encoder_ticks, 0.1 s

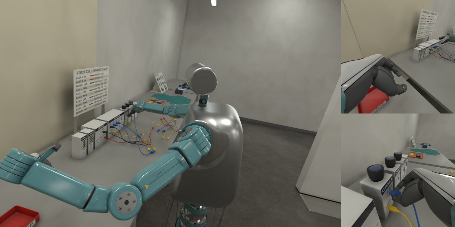R joints 63 47 -46 49 17 -51 113, 668 -612 100, 64 -2 -77, 2 -100 4, 2, tips 12 36 123, 16 61 125, 7 45 62. L joints 53 49 -1 66 91 -99 -7, 514 402 233, -23 -63 -74, -94 34 0, 16, tips 15 -25 124, 16 -68 125, 7 -43 74. Torso joints 298. Base. Camera 50 913 694, 16 -94 -31, -97 -22 14
2759,2584,1520,2601,2243,1465,3331,2,12,36,123,16,61,125,7,45,62,2656,2609,2032,2798,3089,918,1974,16,15,-25,124,16,-68,125,7,-43,74,298,0,0,2048

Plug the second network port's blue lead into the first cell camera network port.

2777,2561,1516,2562,2238,1485,3321,0,21,66,109,22,30,109,7,45,63,2661,2606,2028,2791,3086,918,1971,16,15,-25,124,15,-68,125,7,-43,74,298,0,0,2048
